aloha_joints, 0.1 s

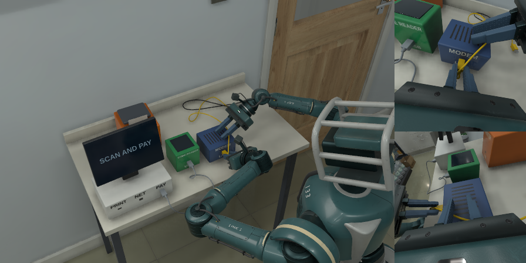R joints 67 49 -58 91 -71 55 -41, 563 -130 90, 31 80 -52, 93 -36 0, 30. L joints 78 10 -87 110 -156 86 79, 491 -81 50, 80 -23 -56, -31 -95 -5, 15. Torso joints 255. Base. Camera -106 821 1182, 47 -56 -68, -78 -63 -2
[1.359, 0.179, -1.524, 1.912, -2.729, 1.509, 1.376, 0.13, 1.161, 0.858, -1.020, 1.590, -1.232, 0.956, -0.708, 0.27, 0.255, 0.000, 0.000, 0.000]

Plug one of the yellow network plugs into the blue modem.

[1.360, 0.176, -1.523, 1.886, -2.735, 1.487, 1.369, 0.00, 1.158, 0.853, -1.031, 1.582, -1.243, 0.960, -0.710, 0.27, 0.255, 0.000, 0.000, 0.000]
